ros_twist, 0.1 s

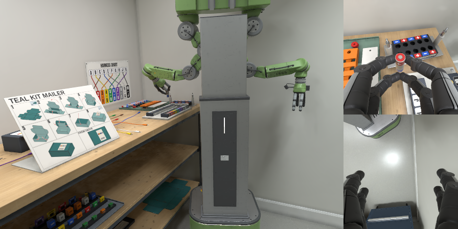R 40 -479 37, 0 0 -100, 89 -46 0, 126, tips 18 -74 147, 18 74 147, -18 74 147, -18 -74 147. L 314 391 131, 62 -38 -68, -52 -85 0, 12, tips 18 13 146, 18 -15 147, -18 -6 146, -18 4 146. Base. Camera -1563 127 370, 97 12 -22, 11 -99 -5

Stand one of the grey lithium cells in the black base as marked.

right_twist: {linear: {x: 0.005, y: -0.002, z: -0.001}, angular: {x: 0.00, y: 0.00, z: 0.00}}
right_gripper: {position: 0.126}
right_thumb: {thumb_x: 0.000, thumb_y: 0.000, thumb_z: 0.000}
right_index: {index_x: 0.000, index_y: 0.000, index_z: 0.000}
right_middle: {middle_x: 0.000, middle_y: 0.000, middle_z: 0.000}
right_ring: {ring_x: 0.000, ring_y: 0.000, ring_z: 0.000}
left_twist: {linear: {x: 0.005, y: -0.002, z: -0.001}, angular: {x: 0.00, y: 0.00, z: 0.00}}
left_gripper: {position: 0.000}
left_thumb: {thumb_x: 0.000, thumb_y: 0.000, thumb_z: 0.000}
left_index: {index_x: 0.000, index_y: 0.000, index_z: 0.000}
left_middle: {middle_x: 0.000, middle_y: 0.000, middle_z: 0.000}
left_ring: {ring_x: 0.000, ring_y: 0.000, ring_z: 0.000}
cmd_vel: {linear: {x: -0.068, y: 0.015}, angular: {z: -0.25}}
